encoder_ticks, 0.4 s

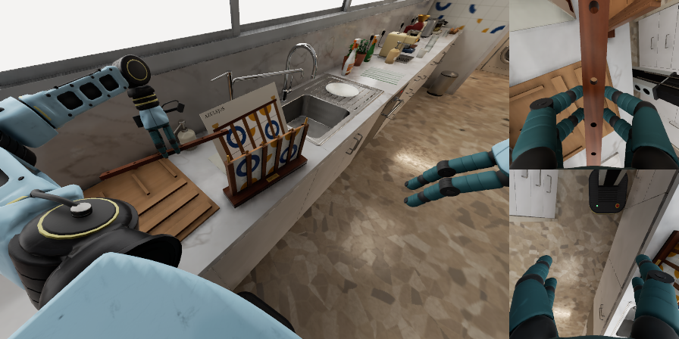R joints -37 136 68 110 -50 94 150, 380 -158 1307, 0 0 -100, 0 100 0, 112, tips 19 -66 131, 19 66 131, -19 66 131, -19 -66 131. L joints 62 100 -58 96 114 -102 60, 327 483 1160, -14 -32 -94, -47 -81 35, 21, tips 18 18 130, 19 -19 130, -19 -19 130, -19 18 130. Torso joints 833. Base. Head 32 49. Camera 119 43 1531, 56 34 -75, 52 -85 0
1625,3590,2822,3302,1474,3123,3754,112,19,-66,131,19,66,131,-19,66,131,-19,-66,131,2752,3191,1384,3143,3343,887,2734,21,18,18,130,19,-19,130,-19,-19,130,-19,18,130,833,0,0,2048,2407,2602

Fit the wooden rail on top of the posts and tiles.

1625,3589,2823,3302,1474,3123,3754,112,19,-66,131,19,66,131,-19,66,131,-19,-66,131,2821,2938,1484,3190,3282,809,3029,6,18,-7,118,19,20,106,-19,19,106,-19,-18,107,833,0,0,2048,2406,2602
